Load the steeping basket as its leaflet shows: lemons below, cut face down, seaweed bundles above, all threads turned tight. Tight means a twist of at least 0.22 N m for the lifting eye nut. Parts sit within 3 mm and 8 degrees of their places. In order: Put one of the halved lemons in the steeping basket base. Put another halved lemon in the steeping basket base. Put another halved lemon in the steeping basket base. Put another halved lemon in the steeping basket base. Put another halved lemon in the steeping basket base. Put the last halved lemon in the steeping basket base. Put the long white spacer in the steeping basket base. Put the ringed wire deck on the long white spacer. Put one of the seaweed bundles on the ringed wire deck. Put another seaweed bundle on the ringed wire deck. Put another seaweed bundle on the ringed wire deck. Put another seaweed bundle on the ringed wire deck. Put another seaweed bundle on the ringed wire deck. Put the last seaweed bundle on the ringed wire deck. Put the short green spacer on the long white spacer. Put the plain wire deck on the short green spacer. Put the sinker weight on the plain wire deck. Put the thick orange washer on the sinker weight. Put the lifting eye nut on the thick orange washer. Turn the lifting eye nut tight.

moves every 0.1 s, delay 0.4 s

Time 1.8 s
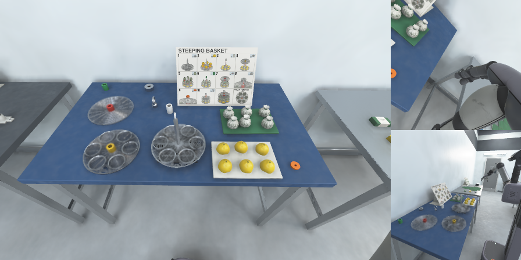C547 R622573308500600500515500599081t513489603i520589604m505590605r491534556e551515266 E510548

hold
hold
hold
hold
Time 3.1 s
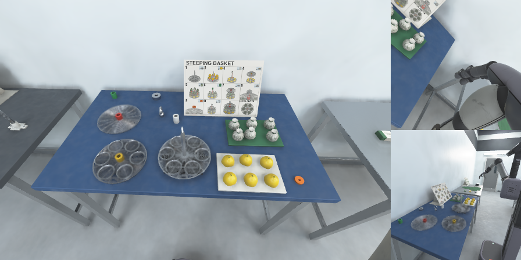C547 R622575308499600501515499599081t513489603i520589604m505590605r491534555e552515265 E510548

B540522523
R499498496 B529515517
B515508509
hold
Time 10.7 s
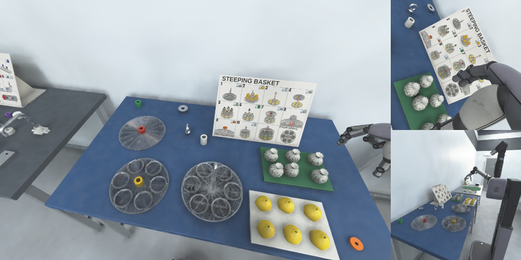C547 R595583307500600500471500596075t513495604i520581605m505584605r491534555e612575222 E510548

R487570499500494500500t500494499i500503500m500501500
R487569499500494500500
R487569499500494500500t500495499i500503499
R488566499500495500500
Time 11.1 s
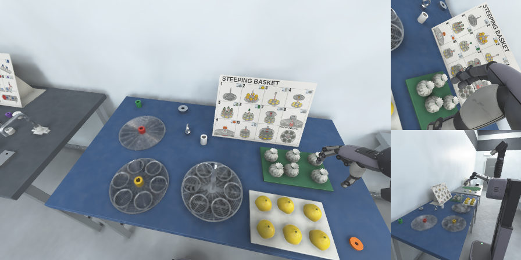C547 R592603308500600500466500594062t513504606i520577606m505580605r492534555e611580216 E510548

R489562499500495500500
R491551500
R493539500500497500500
R495524500
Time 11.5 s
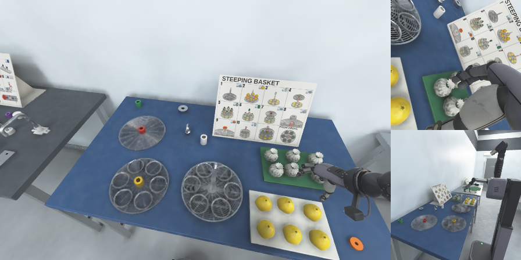C547 R588625307500600500460500592068t513499605i520579606m505580605r492534555e610582214 E510548

R497513500
hold
hold
hold
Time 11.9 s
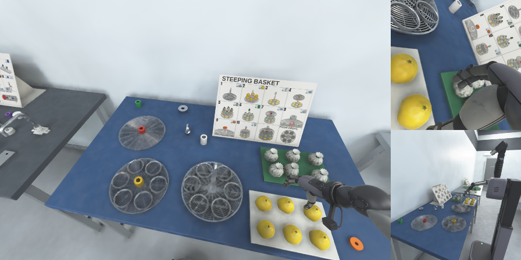C547 R585642307500600499456501590069t513499605i520580605m505580605r492534555e611581217 E510548

hold
R499507499
R499516498501500500500
R499526498
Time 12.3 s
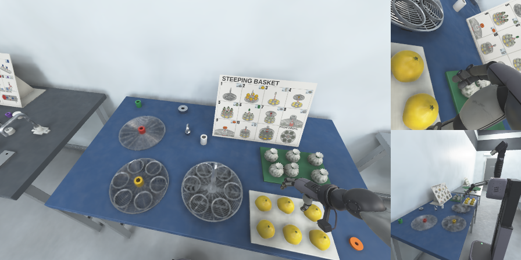C547 R585645307500600499456501590069t513499605i520580605m505580605r492534555e611581218 E510548

R499532498
R499533499
R499529500t500504500i500495500m500496500
R499521500t500505500i500494500m500495500
R499513500i500494500m500495500
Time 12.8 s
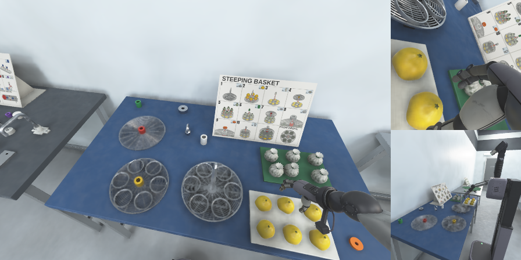C547 R585650307500600500456500590069t513499605i520580605m505580605r492534555e611581220 E510548

Rt500504500i500494500m500495500
Rt500504500i500494500m500495500
Rt500504500i500494500m500495500
Rt500504500i500495500m500495500
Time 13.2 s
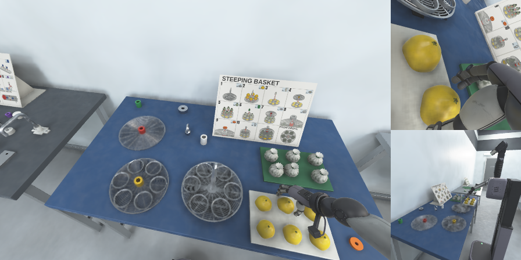C547 R585658307500600500456500590063t513501605i520576605m505578605r492534555e612580223 E510548

Rt500504500i500498500m500495500
Rt500499500i500501500m500495500
Rt500501500i500499500m500499500
Rt500506500i500497500m500498499r500500499
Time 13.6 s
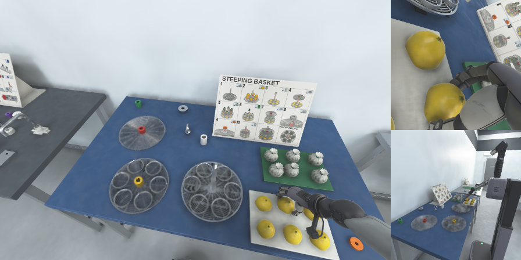C547 R585660307500600500456500590052t513506605i520570605m505572605r492534555e612580224 E510548

Rt500512499i500494500m500497499r500500497
Rt501515499i500493500m500495499
R499498500m500494499
R499490500t501514499i499492499m500492499r500500498
R498480500r500500498
R494465500500498499500i499492499r500500498
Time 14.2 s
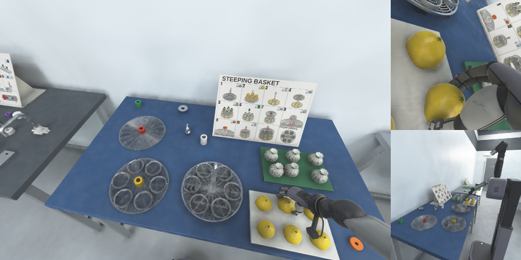C547 R585660307500600500456500590048t513508604i520568605m505568605r492534554e612580224 E510548

R488454500500496499500m500494499r500500498
R479444500500494500500
R471439501500492500500r500501498
R466437500500491500500
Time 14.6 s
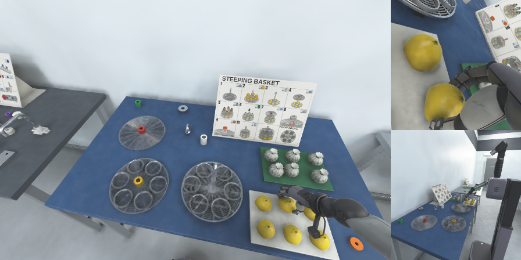C547 R585657306500600500456500590046t513508605i520567605m505567605r492534551e612580222 E510548

R462437500500490500500
R457441500500488500500r500501498
R450446500500486500500
R443455500499484500500
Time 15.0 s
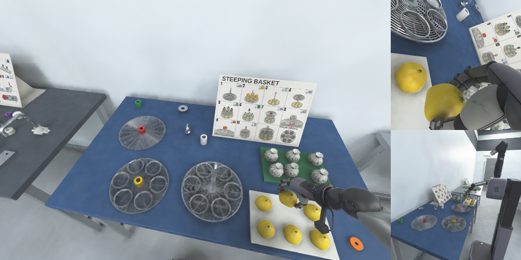C547 R579640307500600500450500587046t513508605i520567605m505567605r492534549e611581218 E510548

R436464500499482500500
R431476500499481500500
R428486500500480500500
R426497500500480500500
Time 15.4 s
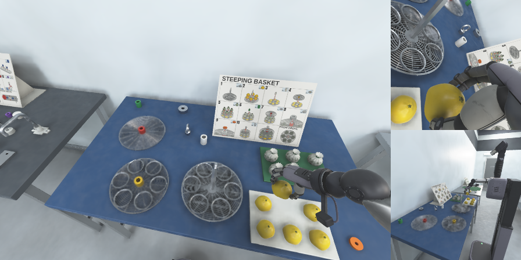C547 R566623306500600501440499580046t513508605i520567605m505567605r492536547e611579220 E510548

R427505499500480500500e488472564
R429517499500480500500
R432527499500481501500
R437538499500482501500
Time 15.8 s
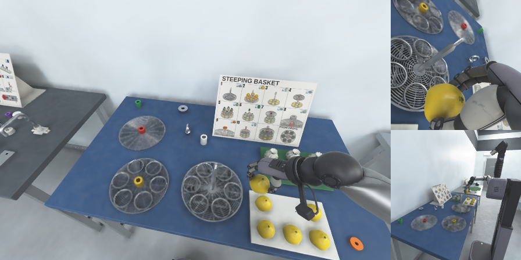C547 R545615306501600500425500566046t513508605i520567605m505567605r492536547e612571234 E510548

R443547499500484501500
R449553499500486501500
R455555499500488501500e468522553
R465554499500490501500
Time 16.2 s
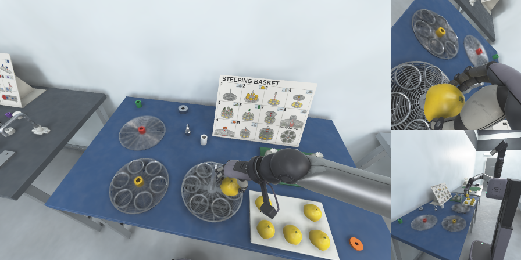C547 R524620306501600500413501549046t513508605i520567605m505567605r492536547e607563254 E510548

R474549499501493501500
R485543499
R492535499
R497524499
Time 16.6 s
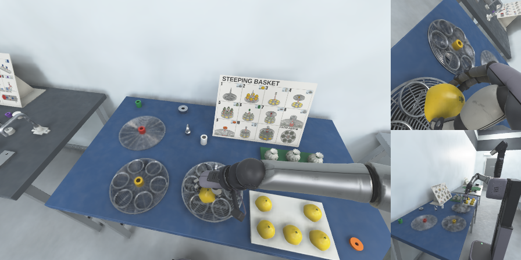C547 R509636305501600499407501536046t513508605i520567605m505567605r492536547e597564273 E510548

hold
hold
hold
R499500500
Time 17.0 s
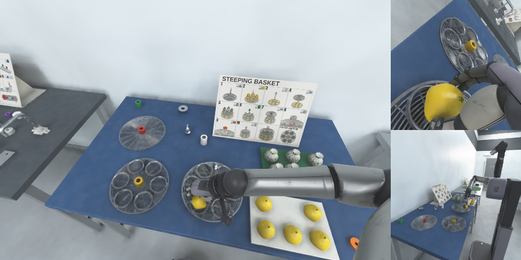C547 R504649305500600500405500532046t513508605i520567605m505567605r492536547e591572281 E510548

hold
R499500500
R498504500
R498508499
R498512499
R499513499t501510499i499495499m500496499
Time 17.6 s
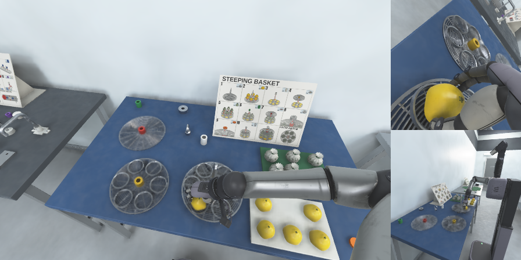C547 R504651305500600500405500532046t513508605i520567605m505567605r492536547e591574282 E510548

Rt500504500i500498500m500498500
R499505500t500499500i500501500m500501500
Rt500498500i500502500m500502500
Rt500497500i500503500m500503500
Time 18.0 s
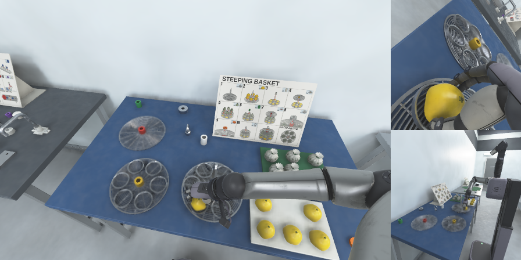C547 R504653305500600500405500532046t513508605i520567605m505567605r492536547e591576282 E510548

Rt500496500i500504500m500504500
Rt500498500i500505500m500505500r500499502
Rr500499504
Rt500501500m500502500r500498505
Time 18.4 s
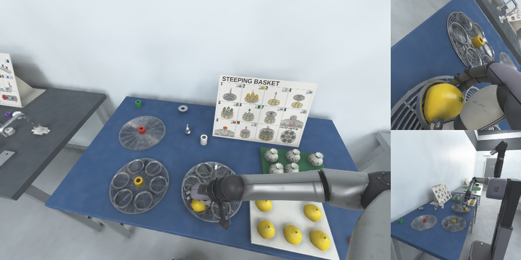C547 R504656305500600500405500532050t513506605i520568605m505569605r492536547e590577282 E510548

Rr500499505
Rr500499505
hold
Rr500500502
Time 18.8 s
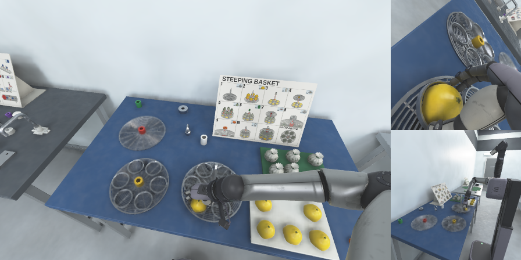C547 R504656305500600500405500532057t513504605i520573605m505573605r492535548e590577282 E510548

hold
hold
E491505
E467519
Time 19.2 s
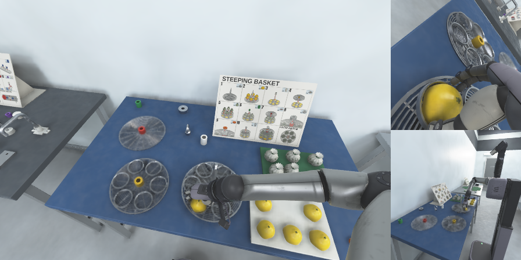C547 R504656305500600500405500532057t513504605i520574605m505574605r492533555e590577282 E510548

E434537
E404554
E390562
E397558
E425543
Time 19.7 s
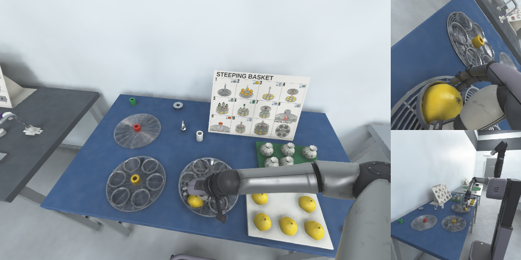C549 R499655305500600500403500525057t513504605i520574605m505574605r492534555e587577288 E506550

hold
hold
hold
hold
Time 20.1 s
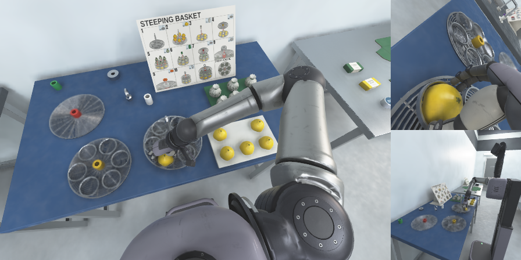C563 R470651301500600500401500484057t513504605i520574605m505574605r492534555e556573321 E482564

hold
hold
R500498499
R500490499
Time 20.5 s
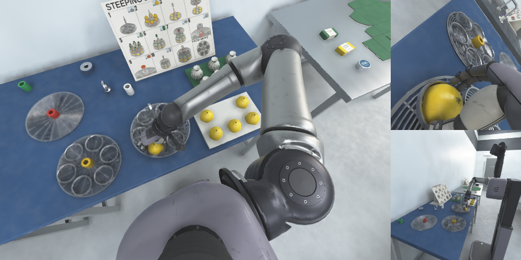C566 R463650298500600500403500474057t513505605i520574605m505574605r492534555e548572327 E476567

R501479500
R510470502
R523467507t500496500i500504500m500504500e531475491
R542474512500500499500t500494500i500506500m500506500e550479484
R557485517i500506500m500506500e566486475
R568493520e575496464
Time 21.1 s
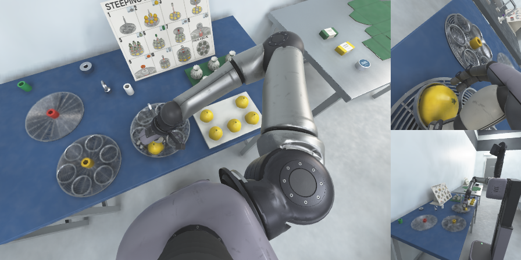C566 R464647298500600500403500474057t513505605i520574605m505574605r492534555e548571327 E476567

R572498521e578506454
R573500521e578515444
R573501520
R574501520
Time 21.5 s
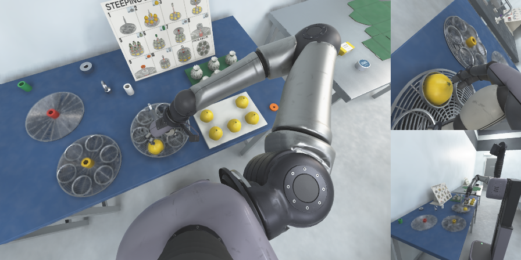C566 R476640303500600501403500474068t513499605i520580605m505579605r492534555e561564324 E476567

R574501520
R574501521
R574502521
R572502521
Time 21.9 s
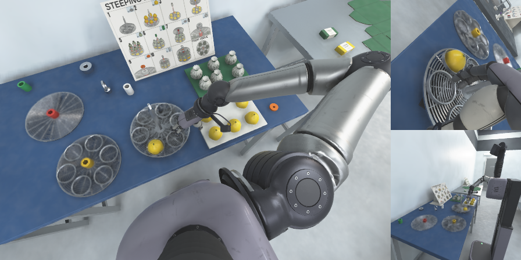C566 R498640310500600501403500474069t512498605i520580605m505580605r492534555e585567309 E476567

R569501520
R559501517499500499500
R546501513
R530501508
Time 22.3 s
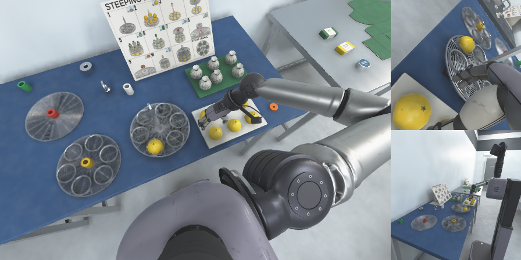C566 R521640317500600501403500474069t512498605i520580605m505580605r492534555e600575287 E476567

hold
R506500502
hold
hold
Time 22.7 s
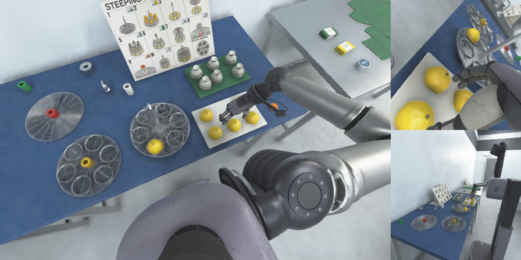C566 R538640323499600500403500474069t512498605i520580605m505580605r492534555e603581275 E476567

hold
hold
hold
R499508500
R498516501
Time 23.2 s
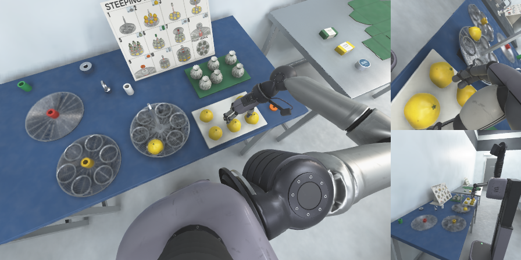C566 R541640323500600500403500474069t512498605i520580605m505580605r492534555e604581273 E476567

R498526501
R499531501
R499531500
R499528500t500504500i500496500m500496500
R499520500t500505500i500495500m500495500
R499513500i500495500
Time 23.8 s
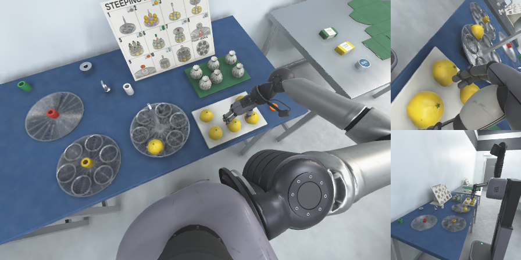C566 R541645324500600500403500474069t512498605i520580605m505580605r492534555e603580276 E476567

Rt500504500i500495500m500495500
Rt500504500i500495500m500495500
Rt500504500i500495500m500495500
Rt500504500i500495500m500495500
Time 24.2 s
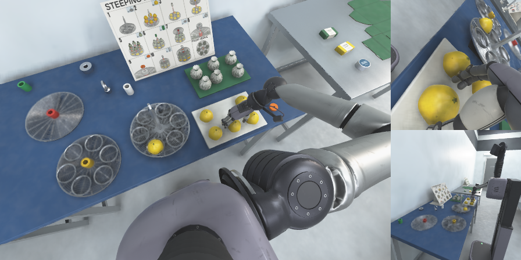C566 R541653324500600500403500474064t513501605i520577605m505577605r492534555e602579279 E476567

Rt500504500i500495500m500495500
Rt500504500i500495500m500495500
Rt500501500i500499500m500499500
Rt500506500i500498500m500498499
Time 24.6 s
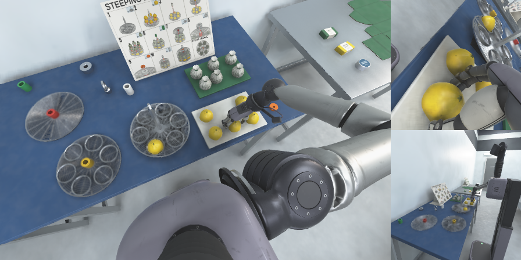C566 R541655324500600500403500474053t513506605i520571605m505572605r492534555e602579280 E476567

Rt501511500i499496500m500496499r500500498
Rt501514499i499494500m500494499
R499498500r500500497
R499490499t501513498i500493499m500493498
R498480500i500492499m500493499r500500498
R492467500r500500498
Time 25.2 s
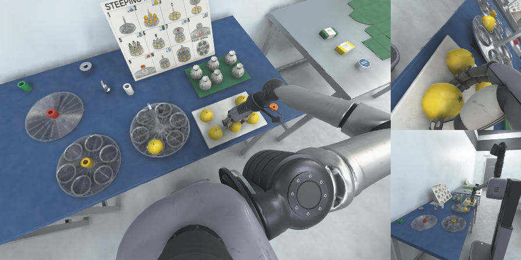C566 R541655324500600500403500474048t513508605i520569605m505568605r492534554e602579280 E476567

R484457501t500513499i499493499r500500498
R471451502
R460449503r500500498
R448455503
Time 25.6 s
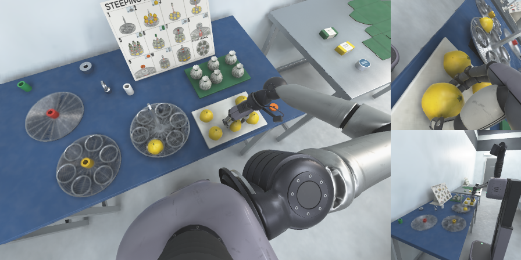C566 R540652324500600500403500474046t513509604i520568605m505567605r492534552e602579278 E476567

R440463504
R434476504r500501499
R430487504
R428496504
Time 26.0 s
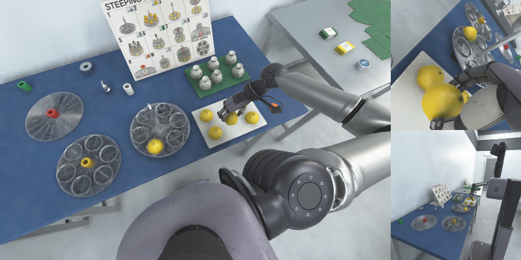C566 R532637324500600500403500474046t512509604i520567605m505567605r492534549e602579279 E476567

R427503504
R429512504r500501499
R433521503
R445529502
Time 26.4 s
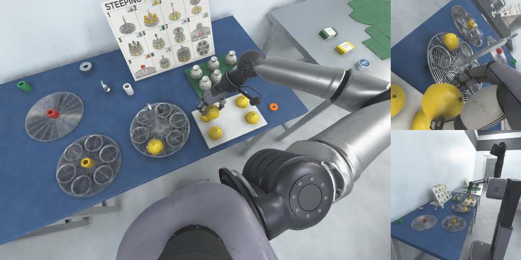C566 R513630326501600500403501474046t512509604i520567605m505567605r492535548e596571294 E476567

R460534501e457505530
R476535501
R488532500501500501500
R495523500
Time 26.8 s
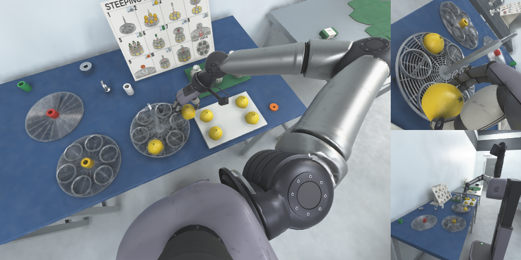C566 R490634327501600499403501474046t512509604i520567605m505567605r492536547e576561315 E476567

hold
hold
hold
hold
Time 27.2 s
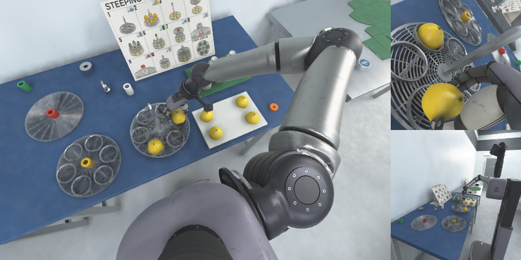C566 R484643327501600500403501474046t512509604i520567605m505567605r492536547e569563320 E476567

hold
R500504498
R499508498
R499512498
R499513499t501510499i500496500m500496499
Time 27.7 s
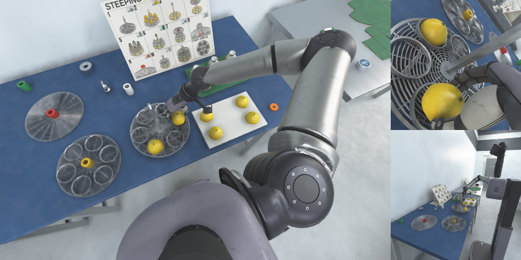C566 R484646327500600500403500474046t512509604i520567605m505567605r492536547e568565321 E476567

Rt500503500i500499500m500499500
R500505499t500499500i500501500m500501500
Rt500498500i500502500m500502500
Rt500497500i500503500m500503500
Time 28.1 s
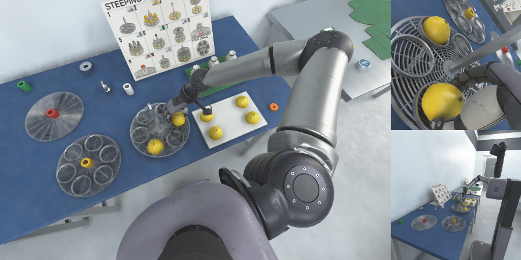C566 R484648327500600500403500474046t512509604i520567605m505567605r492536547e567566321 E476567

R499500499t500496500i500504500m500504500
Rt500497500i500504500m500505500r500499502
Rt500499500r500499504
Rm500502500r500498505
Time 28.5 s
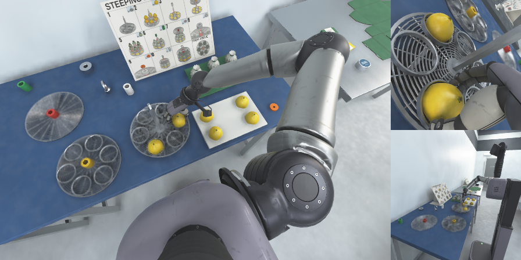C566 R484650327500600500403500474050t512507604i520569605m505569606r492536547e566567321 E476567

Rr500499505
Rr500500504
Rr500500503
hold
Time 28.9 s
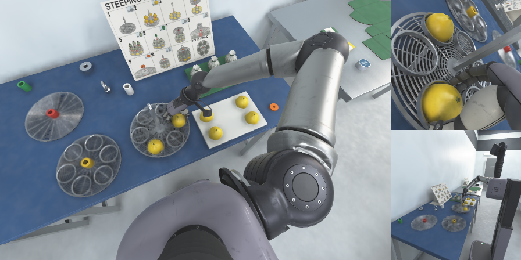C566 R484650327500600500403500474057t512504604i520573605m505574606r492534550e566567321 E476567

hold
R500490499
R501480499
R508469501500498500500
R518466503500495500500t500496500i500505500m500504500
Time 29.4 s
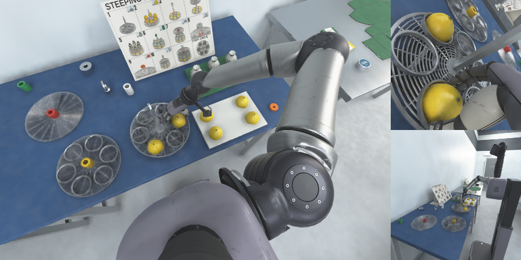C566 R484650327500600500403500474057t512504604i520573605m505574606r492534555e566567321 E476567

R535473508500491500500t500494500i500507500m500506500
R551485511500487500500
R560495513500484500500
R561499514499484500500
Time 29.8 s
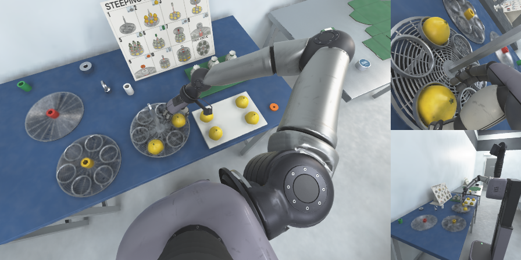C566 R484646327500600500404500474057t512504604i520573605m505574606r492534555e568565320 E476567

R552501511499486500500
R540501509499489500500
R525501505
hold
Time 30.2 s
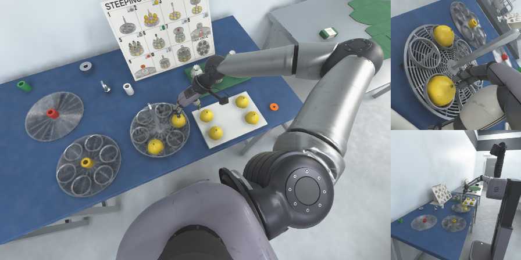C566 R497640330500600501407500463068t512499604i520580605m505579606r492534555e579565314 E476567

hold
hold
hold
hold
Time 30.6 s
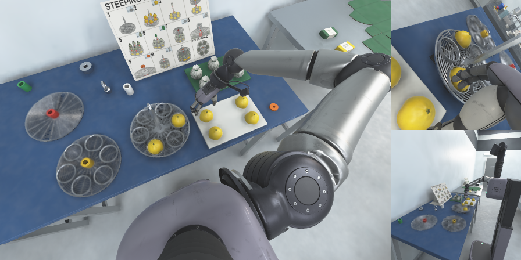C566 R511640334499600500413499451069t512498604i520580605m505580606r492534555e585567308 E476567

R500507500
R500516500501499499500
R500526500e494508507
R500531500
R500532500
